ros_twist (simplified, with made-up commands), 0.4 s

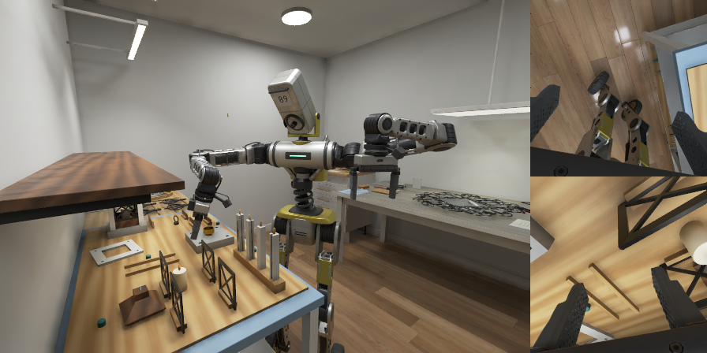R 507 -244 153, 14 -27 -95, 78 63 -6, 63. L 340 318 305, 0 -1 -100, 50 -86 1, 110. Base. Camera 1116 346 486, -88 -44 -17, -45 89 -1

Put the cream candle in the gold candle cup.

right_twist: {linear: {x: 0.201, y: 0.092, z: -0.041}, angular: {x: 0.15, y: 0.00, z: 0.72}}
right_gripper: {position: 0.063}
left_twist: {linear: {x: -0.028, y: 0.070, z: -0.030}, angular: {x: 0.01, y: 0.00, z: 0.16}}
left_gripper: {position: 0.110}
cmd_vel: {linear: {x: 0.000, y: 0.000}, angular: {z: 0.000}}
